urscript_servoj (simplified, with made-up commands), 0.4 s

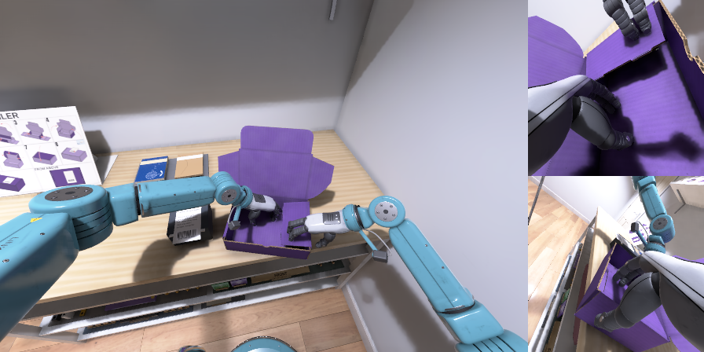R joints 15 27 -17 109 73 -76 -53, 390 -117 876, 3 26 -96, 17 95 26, 66, tips 15 6 124, 21 88 125, 4 87 125. L joints 70 21 -95 78 76 -35 -13, 489 1 817, 1 0 -100, -35 94 0, 49, tips 14 -15 125, 21 -79 125, 4 -79 125. Torso joints 339. Base. Head 0 46. Camera 137 0 1397, 70 0 -72, 0 -100 0
right: servoj([0.2651, 0.4797, -0.3054, 1.9034, 1.2698, -1.3283, -0.9225])
right: rq_move(80)
right: set_thumb([0.015, 0.006, 0.124])
right: set_index([0.021, 0.088, 0.125])
right: set_middle([0.004, 0.087, 0.125])
left: servoj([1.2253, 0.3599, -1.6617, 1.3558, 1.3314, -0.6152, -0.2228])
left: rq_move(125)
left: set_thumb([0.014, -0.015, 0.125])
left: set_index([0.021, -0.079, 0.125])
left: set_middle([0.004, -0.079, 0.125])
set_torso([0.339])
set_base([0.000, 0.000, 0.0000])
set_head([0.0005, 0.8016])

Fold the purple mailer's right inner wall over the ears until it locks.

right: servoj([0.2943, 0.4498, -0.3800, 1.8706, 1.1216, -1.3541, -0.8815])
right: rq_move(116)
right: set_thumb([0.015, 0.015, 0.124])
right: set_index([0.021, 0.081, 0.125])
right: set_middle([0.004, 0.082, 0.125])
left: servoj([1.2101, 0.3617, -1.6643, 1.3464, 1.3323, -0.5999, -0.2336])
left: rq_move(120)
left: set_thumb([0.018, -0.013, 0.124])
